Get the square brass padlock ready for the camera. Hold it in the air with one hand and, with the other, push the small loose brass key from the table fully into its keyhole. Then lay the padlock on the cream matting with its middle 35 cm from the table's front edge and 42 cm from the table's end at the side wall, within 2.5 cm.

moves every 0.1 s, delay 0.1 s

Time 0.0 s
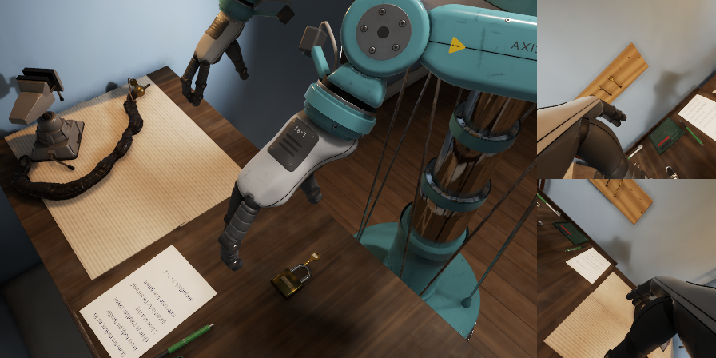C550 R475637424500600500422500437096t515488623i521606624m504606625e531567499 L501597319500600500577500563096t515512623i521394624m504394625e591544315

hold
Rm500498500
Ri498500500m500481499
Ri496500500m500456485
Ri495500500m501445462
Rm502459456
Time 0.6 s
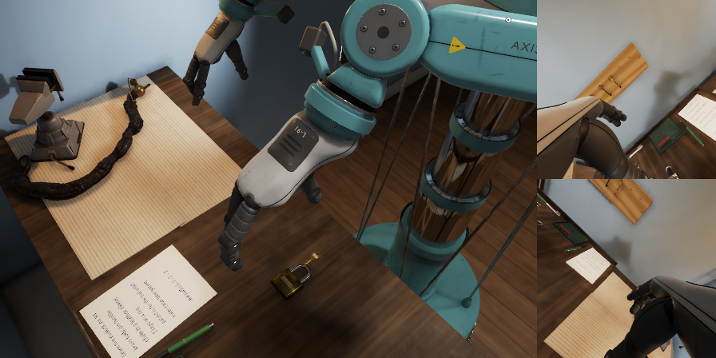C550 R475637424500600500422500437086t515488623i518605624m504572617e531567499 L501597319500600500577500563096t515512623i521394624m504394625e591544315

Ri498500500m502482469
Rm501496487
Rm500499494
Rm500500495
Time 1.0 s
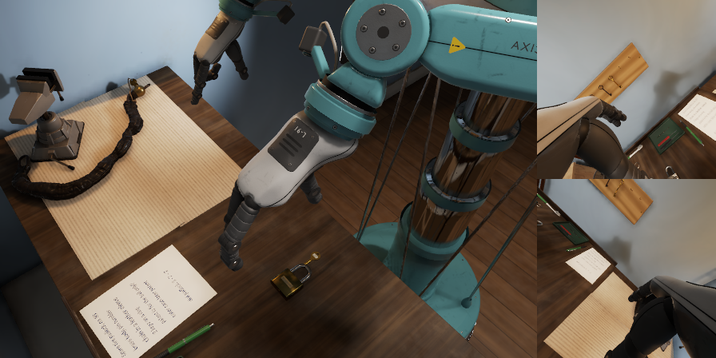C550 R475637424500600500422500437072t515488623i516605624m506544578e531567499 L501597319500600500577500563096t515512623i521394624m504394625e591544315

Lm500502500
Li498500500m500519499
Li496500500m500544485
Li495500500m501555462
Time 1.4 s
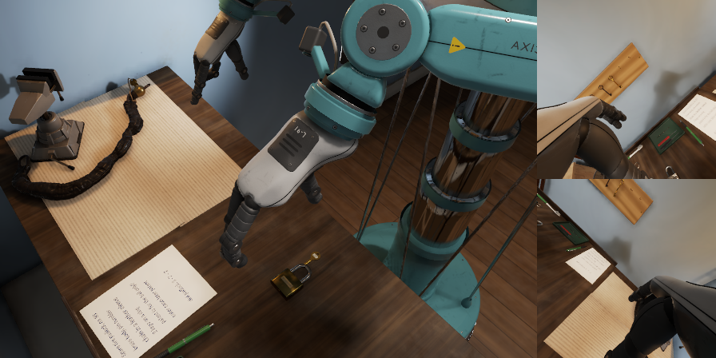C550 R475637424500600500422500437072t515488623i516605624m506544574e531567499 L501597319500600500577500563096t515512623i520394624m504406625e591544315

Lm502541456
Li498500500m502518469
Lm501504487
Lm500501494
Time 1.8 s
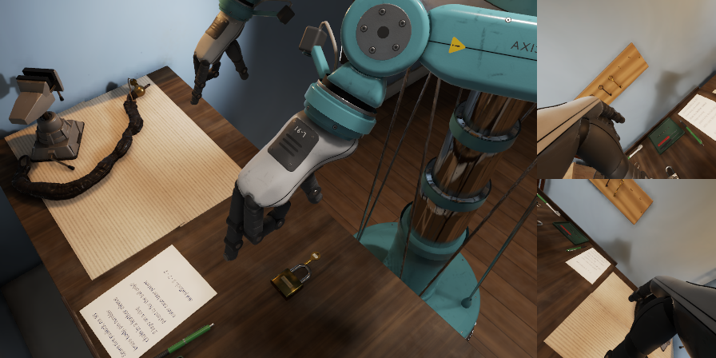C550 R475637424500600500422500437072t515488623i516605624m506544574e531567499 L501597319500600500577500563071t515512623i516396624m506456580e591544315

Li499501500m500500495
R505499490499496499500 L505499499497503503500t500494501i499506501
R513496474497490498500 L514499497492507509500t500489501i500511501
R520493461496486497500 L523499495489510513500t500488501i500514501
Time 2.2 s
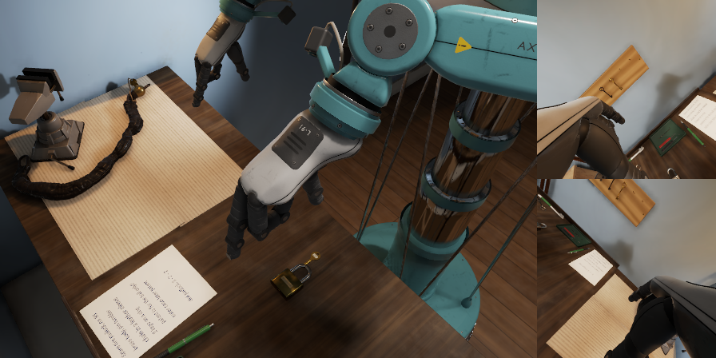C550 R476636422501600499425500434072t515488623i516605624m506544574e531568498 L502596318497600497579505561066t515509624i515399625m506456574e592544314

R524493454495484497500 L527498494488511514500t500487500i500513500
R525493451495484497500 L528498494488511513500t500488500i500513500
R525493451495484496500 L529498494488511513500t500487500i500512500
R525493451495485496500 L530499494488512513500t500487500i500513500
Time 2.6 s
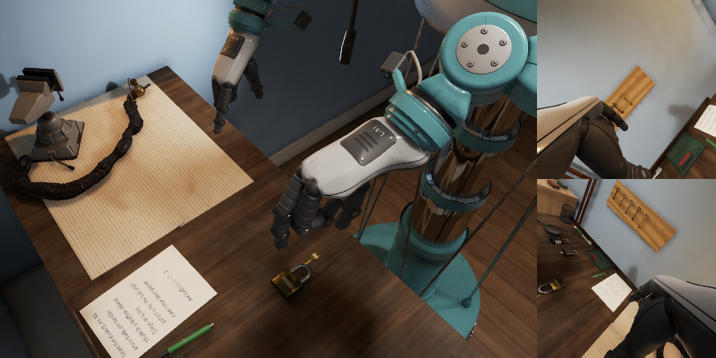C550 R487633402506600493442498419072t515488623i516605624m506544574e526570491 L513595316476595481584530545041t515493624i515417625m506456574e609549305

R525493451495485497500 L531498493488512514500t500489500i500512500e546504488
R525492451495484497500 L531499492488511514500t500490500i500512500e546503491
R525492451495484496500 L530499492488511514500t500491500i500512500e546503495
R524493451496485496500 L529499493487511513500t500491500i500505500e545503498
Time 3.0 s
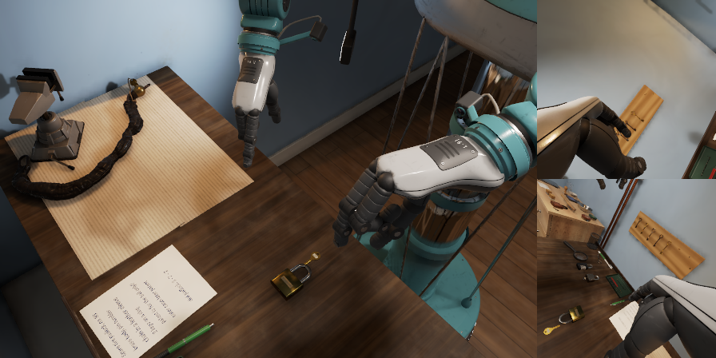C550 R498630381513599489462494408072t515488623i516605624m506544574e522573479 L525594312454584471581553524020t515479624i515431625m506457574e629551300

R525493451495485497500 L530499492487511514500t500490500i500505500e544502501
R525493450495484497500 L530499491488511514500t500496499i501507499
R525492450495484497500 L530499491488511514500t501485495i503520494m500500498
R524492451495485497500 L529500491487511513500t500497500i500501500m500500501
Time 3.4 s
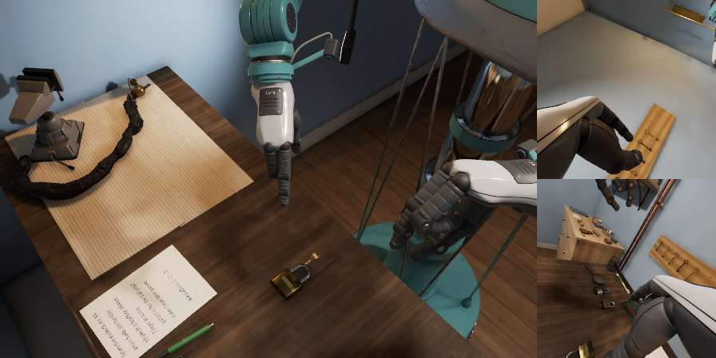C550 R509627360521597486484490402072t515488623i516605624m506544574e519574462 L537592309433567466571571500006t515470624i516440625m506457574e647551300

R524493451495485496500 L527501491487511513500t501492498i501505498m500500499
R523494453495484496500 L525501491488511514500t499506502i498490503m500500501
R521494458496484497500 L522501493488512514500t500503502
R514496471497489498500 L516501496491509510500t499504502
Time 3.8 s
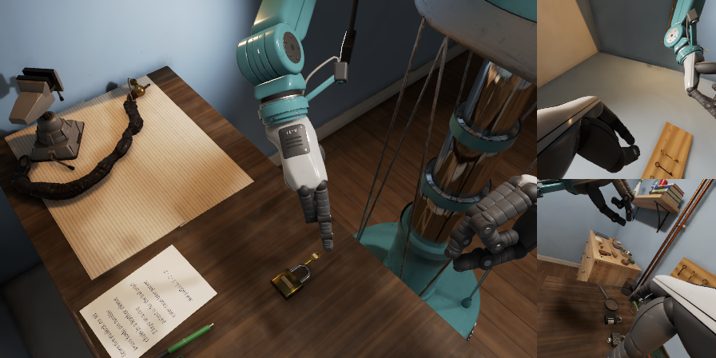C550 R519624340529595486506483402072t515488623i516605624m506544574e519572441 L547592306417546468554580476000t516465623i516443624m506456574e659550301

R506497487498495499500 L507500499495505505500
R501499498 Li500499500
hold
hold
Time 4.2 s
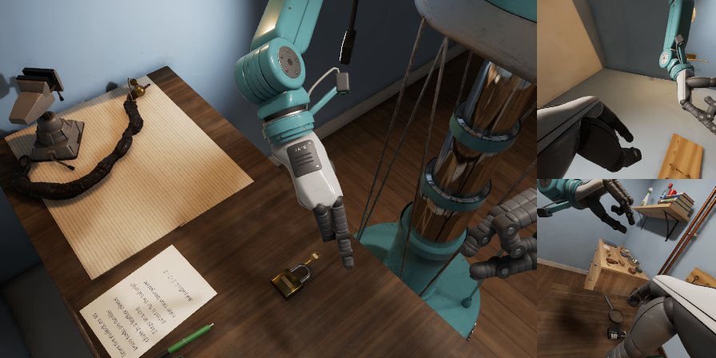C550 R522623335532594486513481403072t515488623i516605624m506544574e521570431 L550591305412538471547582467005t515468625i516439625m506456574e660549301

R500502500 L500501500
R500505500e502507500 L500505500e499505500
R500510500e503514500 L500510500e500511500
R500515500e503519500 L499515500e501517500
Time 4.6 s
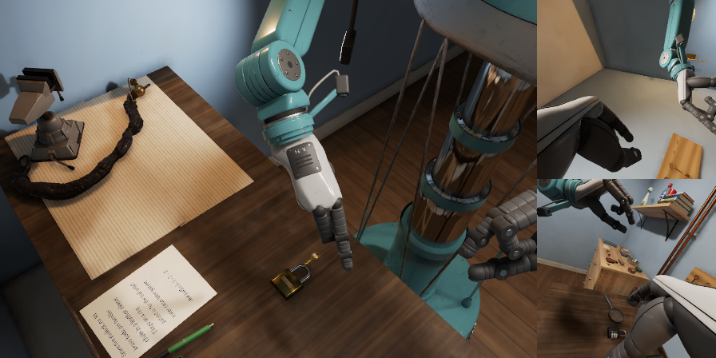C550 R522625335531594486513481403072t515488623i516605624m506544574e521571431 L550593305412538471547582467005t515468625i516439625m506456574e659550301

R500519500e503522500 L500519500e502521501
R500524500e503524499 L500524500e501524502
R500528500e504525498 L500528500e499526502
R499525500e502524499 L500525500e499525501
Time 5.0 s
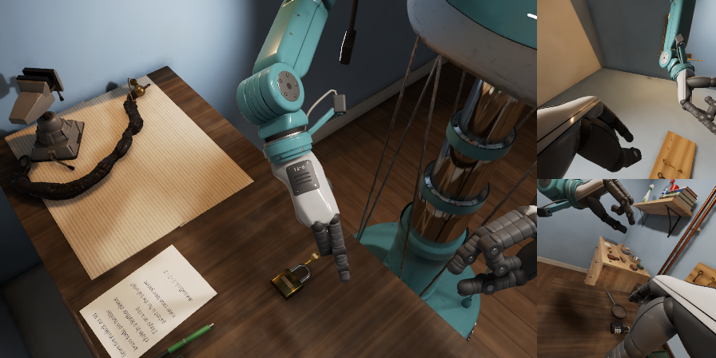C550 R522634335532594486513481403072t515488623i516605624m506544574e523580431 L550602305412538471547582467005t515468625i516439625m506456574e660558301

R500523500e501524500 L500523500e500523500
R500522500e501524501 L500522500e501522500
R500522500e501524500 L500522500e501523500
R500522500e500523500 L500522500e501523500
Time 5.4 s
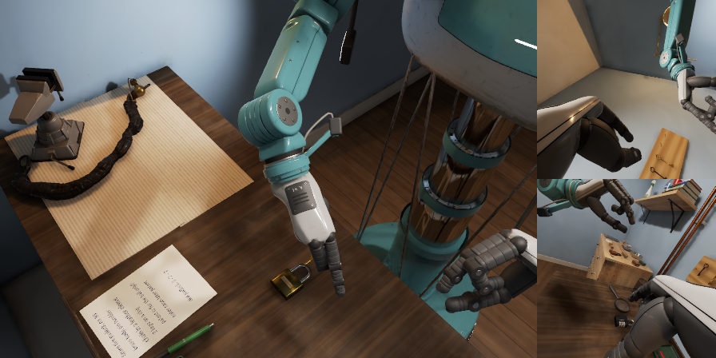C550 R522644335532594486513481403072t515488623i516605624m506544574e523590431 L550612305412538471547582467005t515468625i516439625m506456574e660568302

R500521500e500523501 L500521500e500521499
R500522500e500523501 L500521500e500521499
R500521500e500523501 L500521500e501521499
R500521500e500523500 L500522500e500522500
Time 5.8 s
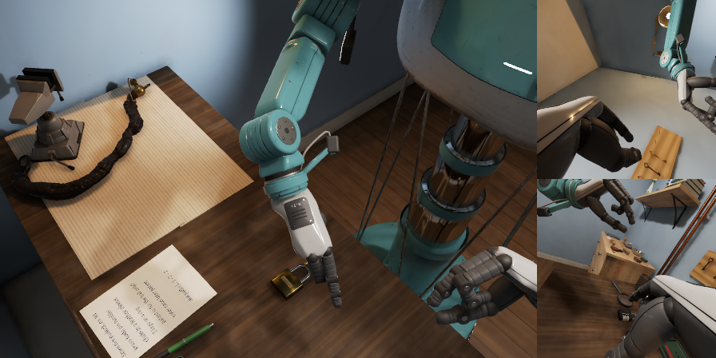C550 R522653335532594486513481403072t515488623i516605624m506544574e523600431 L550621305412538471547582467005t515468625i516439625m506456574e660578301

R500520500e499523501 L500521500e500521499
R500521500e499524501 L500521500501500500500e500522499
R500522500e499524501 L500521500e501522499
R500522500e499524501 L500522500e500522499
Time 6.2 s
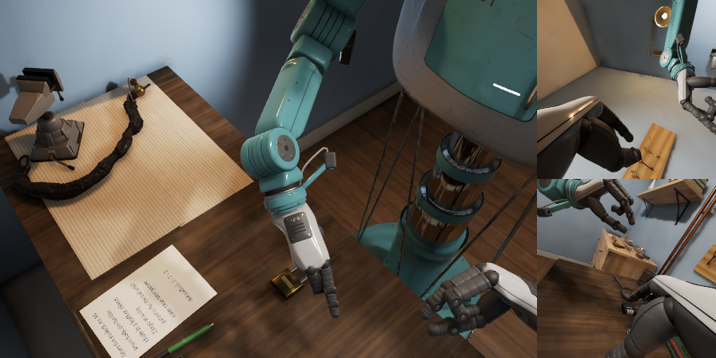C550 R522662335532594486513481403072t515488623i516605624m506544574e523610431 L550630305412538471547582468005t515468625i516439625m506456574e660587301

R500521500e499524501 L500521500e500521499
R500521500e499524501 L500520500e501521499
R500521500e499524501 L500520500e501521499
R500521500e499524501 L500521500e500521499
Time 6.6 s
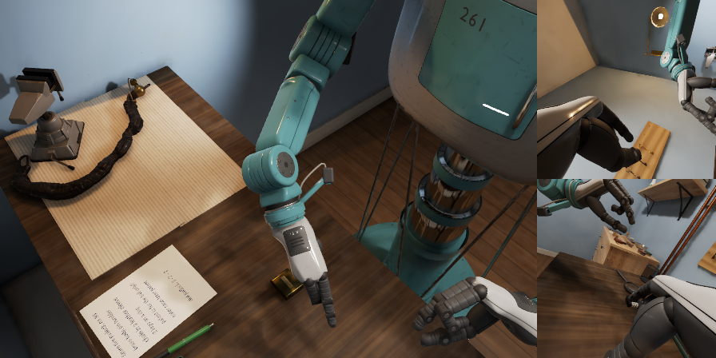C550 R522671335532594486513481403072t515488623i516605624m506544574e523620431 L550639305412539471547582468005t515468625i516439625m506456574e660596301

R500521500e499524501 L500521500e500521498
R500520500e498524501 L500521500e500521498
R500518500e498524502 L500519500e501520498
R500514500e497523502 L500514500e502518498
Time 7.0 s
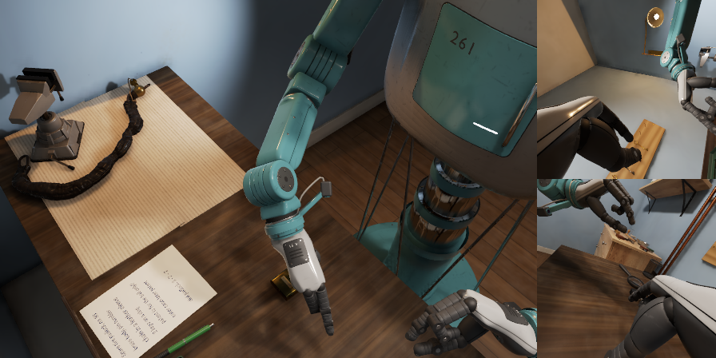C550 R522680335532594486513481403072t515488623i516605624m506544574e522630432 L550648305412539471547582468005t515468625i516439625m506456574e660605300

R500509500e498516502 L500509500e502512499
Re499507500 Le501506500
hold
hold
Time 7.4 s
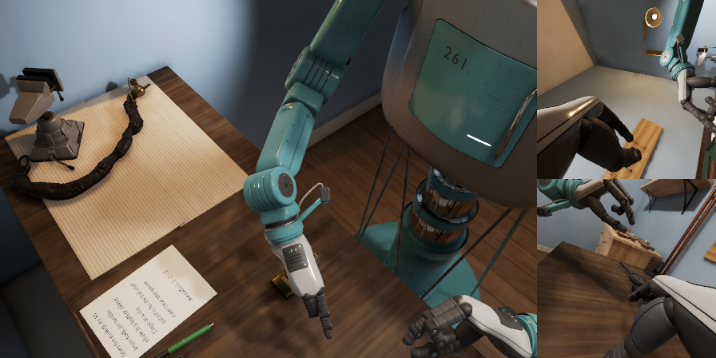C550 R522683335531594486513481403072t515488623i516605624m506544574e521637433 L550651305412539471547582468005t515468625i516439625m506456574e661610299

hold
R500509500
R501517501
R502518501
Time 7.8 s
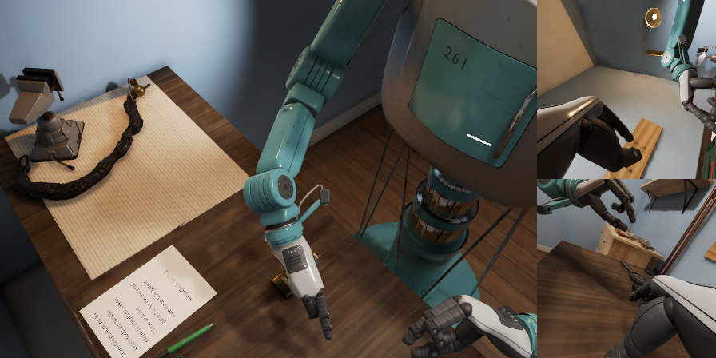C550 R522685335532594486513481403072t515488623i516605624m506544574e522637432 L550651305412539471547582468005t515468625i516439625m506456574e661610299

R500515503
R494509511
R488504521 L500500500499500500500
R486501523
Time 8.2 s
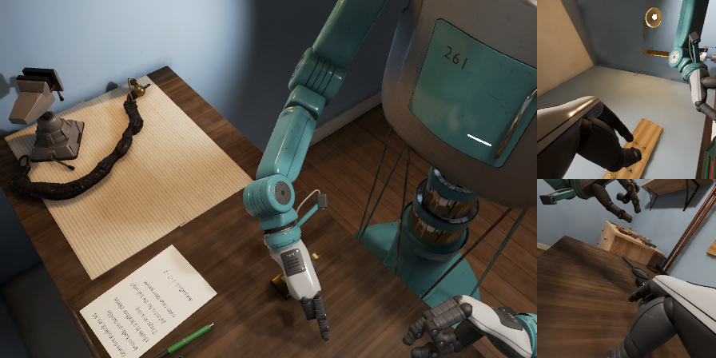C550 R521690338532594486512481403072t515488623i516605624m506544574e523638433 L550651305412538471547582468005t515468625i516439625m506456574e661610299

R486500519
R485500514
R483501512
R481501510
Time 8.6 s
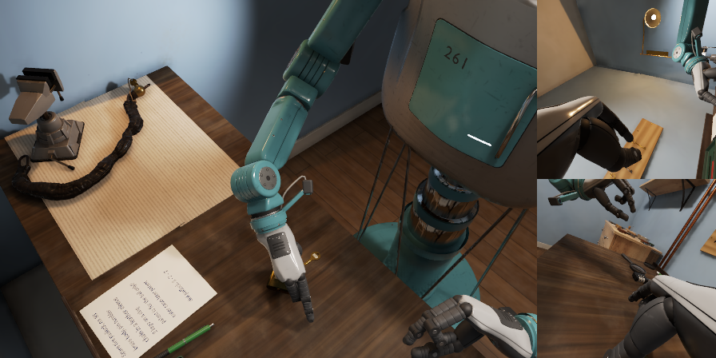C550 R514690345532594486512481403071t516488623i516605624m506544574e520638440 L550651305412538471547582467005t515468625i516439625m506456574e661610299

R480500508
R479500505t498499500
R479500502
R479500498
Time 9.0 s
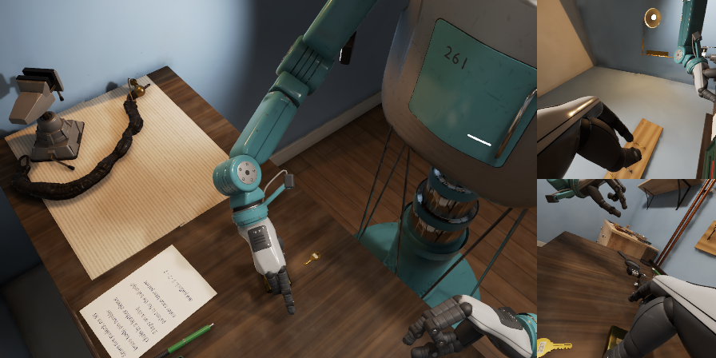C550 R506690348532594486512481403072t516488623i516605624m506544574e517636440 L550651305412538471547582467005t515468625i516439625m506456574e661610299

R479500496
R480500493
R483499492t499500500
R490495496
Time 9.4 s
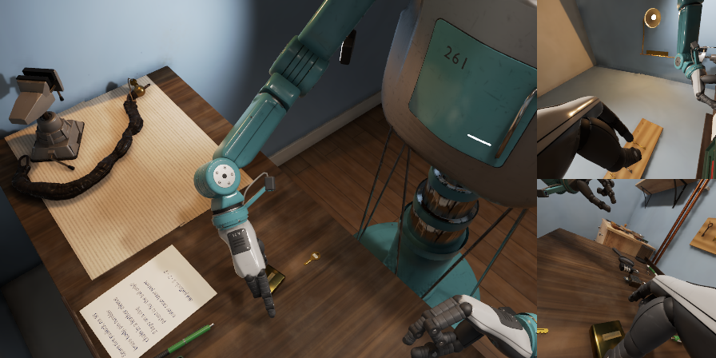C550 R497690346532594486513481403073t515487623i516605624m506544574e514632434 L550651305412538471547582467005t515468625i516439625m506456574e661610299

R498490501
R503484506
R505481507t501500500
R503486505
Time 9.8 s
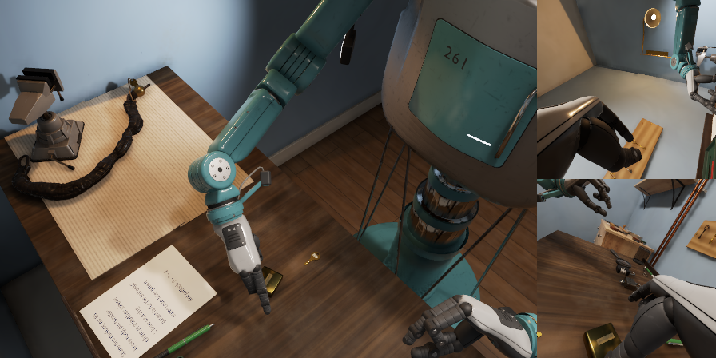C550 R497685347531594486513481403072t514487623i516605624m506544574e512631435 L550651305412538471547582467005t515468625i516439625m506456574e661610299

hold
R501500500500500500500
hold
hold
R507500503500495503500t500508502i500498501
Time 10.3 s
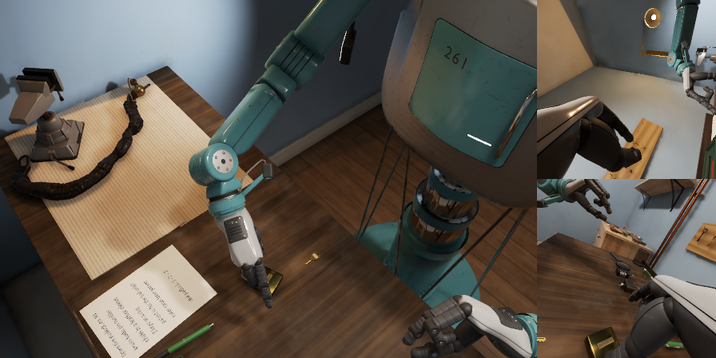C550 R497683348531594486513481403072t515487623i516605624m506544574e512632438 L550651305412538471547582467005t515468625i516439625m506456574e661610299

R514499508501491506500t500513502i500492502
R519499512502489508500t500515500i500489501
R521499514501488508500t500512496i500488500
R526499515501488508500t500510491i500489494
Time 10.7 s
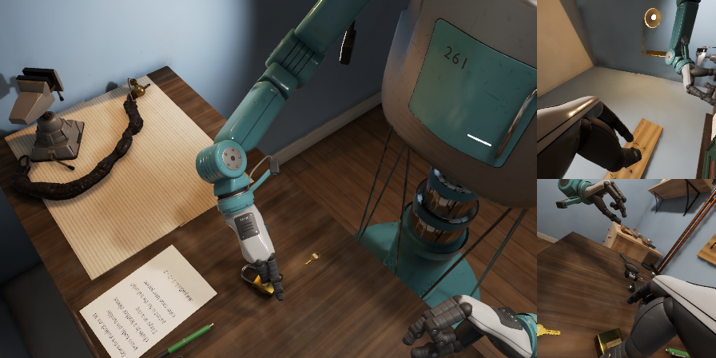C550 R502682351525596490524484404056t515500625i516597626m506544574e512633441 L550651305412538471547582467005t515468625i516439625m506456574e661610299

R528500517502488508500t500512484i499488486
R528502517502488507500t500510486i500488483
R524504515502488507500t501511490i501490488
R519508511501488508500t501511496i502490495
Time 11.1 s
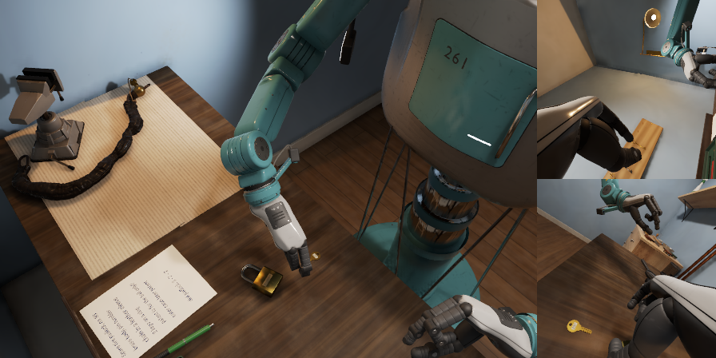C550 R513683358515599495542489410032t516515610i515580612m506544574e513635448 L550651305412538471547582467005t515468625i516439625m506456574e661610299

R514512507501488508500t501510499i501490499
R509514504502488507500t501509500i501488500
R504513502502489507500i501495500
R502512501501493505500i501495500
